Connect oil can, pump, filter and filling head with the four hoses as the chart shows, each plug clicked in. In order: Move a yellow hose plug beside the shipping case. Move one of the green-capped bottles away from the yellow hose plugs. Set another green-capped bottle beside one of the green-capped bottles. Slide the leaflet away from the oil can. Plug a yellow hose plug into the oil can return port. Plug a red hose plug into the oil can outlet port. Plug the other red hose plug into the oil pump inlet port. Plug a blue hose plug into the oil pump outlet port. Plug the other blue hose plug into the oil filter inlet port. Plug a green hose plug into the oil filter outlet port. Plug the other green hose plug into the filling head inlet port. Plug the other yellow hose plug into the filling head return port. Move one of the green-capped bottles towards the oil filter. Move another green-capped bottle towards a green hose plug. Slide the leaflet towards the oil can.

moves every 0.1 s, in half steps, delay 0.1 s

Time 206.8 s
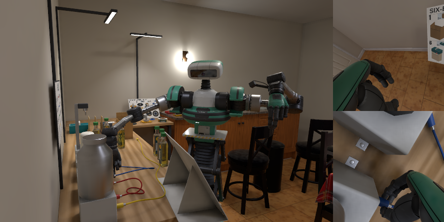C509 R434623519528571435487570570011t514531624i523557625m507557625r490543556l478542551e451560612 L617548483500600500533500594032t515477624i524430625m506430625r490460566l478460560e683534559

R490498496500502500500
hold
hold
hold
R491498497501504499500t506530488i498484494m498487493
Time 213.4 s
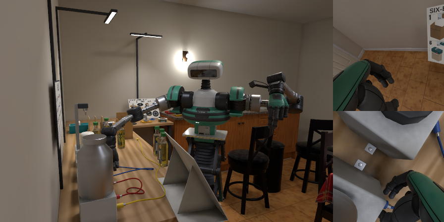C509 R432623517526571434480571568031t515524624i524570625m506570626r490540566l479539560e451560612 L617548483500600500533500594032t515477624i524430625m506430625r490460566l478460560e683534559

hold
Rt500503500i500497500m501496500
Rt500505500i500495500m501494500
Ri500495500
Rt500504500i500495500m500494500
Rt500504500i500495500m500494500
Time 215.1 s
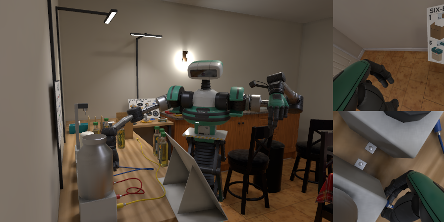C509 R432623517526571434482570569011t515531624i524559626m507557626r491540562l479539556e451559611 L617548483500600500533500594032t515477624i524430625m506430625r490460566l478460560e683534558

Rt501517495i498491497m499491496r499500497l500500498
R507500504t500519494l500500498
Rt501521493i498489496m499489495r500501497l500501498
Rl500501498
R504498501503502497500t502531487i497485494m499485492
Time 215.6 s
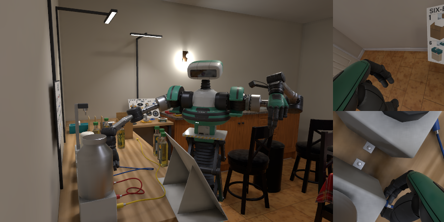C509 R432623517526571434483570569011t516531625i524558625m506556626r490541558l479540553e451559612 L617548483500600500533500594032t515477624i524430625m506430625r490460566l478460560e682534558

R499496499503506494500t503536483i496482492m499482490r499501499l500501499
R496494496504506493500t503537483m498482490r499501499l500501499
R493494493503506494500t503534485i498483493m497483491
R493494493501504496500t504535484i498482492m500482490r500501499l500501499
R489494495t505536483i497481492m500480489r500501499
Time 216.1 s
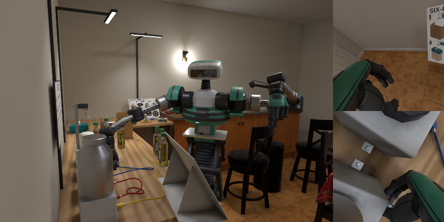C509 R432623517527571435489569571009t514532624i525557625m505557626r490542557l478541551e452559608 L617548483500600500533500594032t515477624i524430625m506430625r490460566l478460560e683534559

R486494492
R486494489
R487496488
R487496488
R486496489
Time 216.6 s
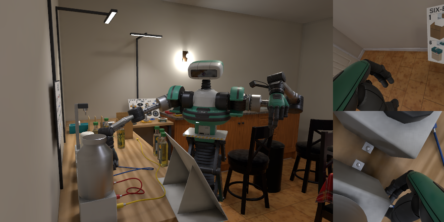C509 R431623516528571436489569572009t512534624i523559626m504558627r490542556l478542551e453559606 L618548484500600500533500594032t515477624i524430625m506430625r490460566l478460560e683534559

R481492493
R480492495497500503500
R480496498496498504500
R482498496
R481500493496500504500
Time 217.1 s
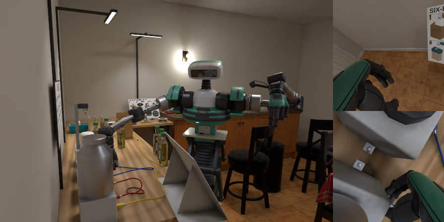C509 R431623517528571436487569571009t511534624i523559626m504558627r490542556l478542551e453559607 L618548484500600500533500594032t515477624i524430625m506430625r490460566l478460560e683534559

R483500492
hold
R483498492
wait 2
R479496491
R476494491
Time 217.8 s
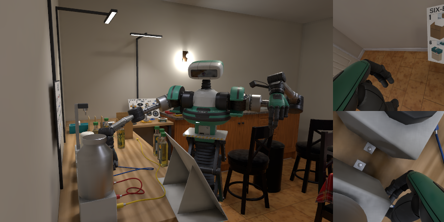C509 R431623517528571436487569571009t511534624i523559626m504558627r490542556l478542551e453559607 L618548484500600500533500594032t515477624i524430625m506430625r490460566l478460560e683534559

R476494485497504500500
R476494482499506499500
R473492485
R471490489
R472494492494500506500
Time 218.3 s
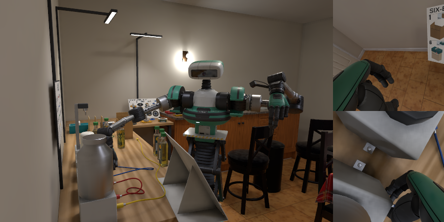C509 R431623516529572436489568572009t510536623i523560626m503560628r490542556l478542551e454559605 L618548484500600500533500594032t515477624i524430625m506430625r490460566l478460560e683534559

R470498494495498509500
R472500492495498509500
R471502489
hold
hold
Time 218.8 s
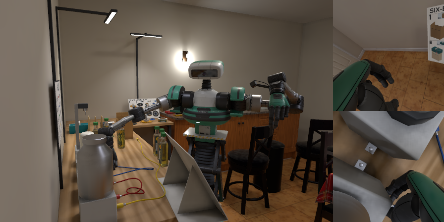C509 R431623516528572436486569571009t510535623i523559626m503559627r490542556l478542551e453559605 L618548484500600500533500594032t515477624i524430625m506430625r490460566l478460560e683534559

R487500496
R500500503t507526489i498483494m502481490
R503500503t502509497i500494498m501494497
Rt498500500i499501500m499501500
Rt497500499i499502500m497502500
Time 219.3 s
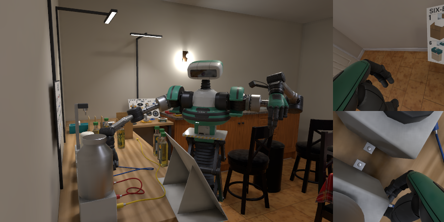C509 R431623517527571435486570570011t511533624i524560626m505559627r490542556l478542551e452559609 L617548483500600500533500594032t515477624i524430625m506430625r490460566l478460560e682534558

Rt498499499i499502500m499503500
Ri500502500m499503500
Rt501495500i500505499m499507499r500499501l500499501
Rt503490501i500509499m501510499r500497503
Rt504492501i501507499m502507498r500498506l501498505
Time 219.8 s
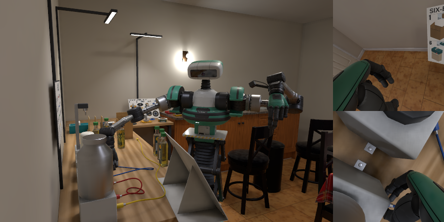C509 R431623517526571435485570570023t511528623i523566626m503567627r490541557l478541551e452559609 L617548483500600500533500594032t515477624i524430625m506430625r490460566l478460560e682534558

Rt504495501m503503499l501499503
Rl501499506
Rr500500502
R500496503r500500502l500499504
R500486514r500500502l500500502
